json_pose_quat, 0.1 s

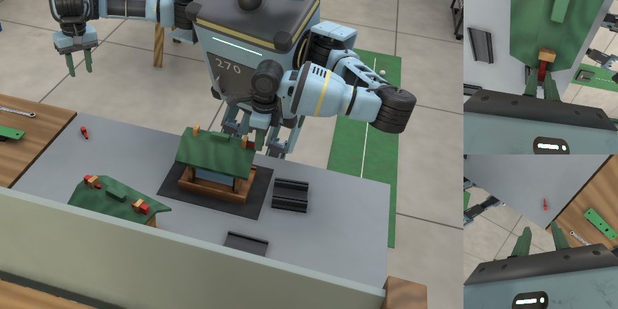R 464 -346 242, 0 1 -100, 91 -42 0, 40. L 384 215 179, 0 1 -100, -97 -26 0, 13. Base. Camera 1330 632 1022, -67 -35 -65, -51 86 6
{"right": {"position": [0.464, -0.346, 0.242], "rotation": [0.005, -0.843, -0.538, -0.004], "gripper": 0.040}, "left": {"position": [0.384, 0.215, 0.179], "rotation": [0.004, -0.794, 0.608, 0.003], "gripper": 0.013}, "base": [0.000, 0.000, 0.000]}

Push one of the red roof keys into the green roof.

{"left": {"position": [0.385, 0.210, 0.178], "gripper": 0.000}}
